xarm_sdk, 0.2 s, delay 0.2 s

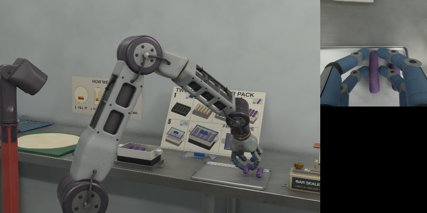R 820 -366 41, 61 -7 -79, 0 -100 8, 11, tips 18 -14 147, 18 13 147, -18 16 148, -18 -16 148. Base. Camera -554 -595 432, 91 38 -14, 39 -92 3
arm.set_servo_cartesian([820.4, -365.6, 41.1, 174.0, -37.2, 3.8])
arm.set_gripper_position(76)
arm.move_thumb(18.4, -13.8, 146.9)
arm.move_index(18.4, 13.5, 146.6)
arm.move_middle(-18.4, 15.8, 147.7)
arm.move_ring(-18.4, -15.9, 147.5)
base.move(0.0, 0.0, 0.0)

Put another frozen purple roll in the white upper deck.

arm.set_servo_cartesian([813.3, -330.1, 102.6, 174.8, -37.2, 3.3])
arm.move_thumb(18.4, -13.7, 147.1)
arm.move_index(18.4, 13.7, 145.7)
arm.move_middle(-18.4, 9.2, 145.6)
arm.move_ring(-18.4, -9.2, 145.7)
base.move(0.0, 0.2, 0.0)
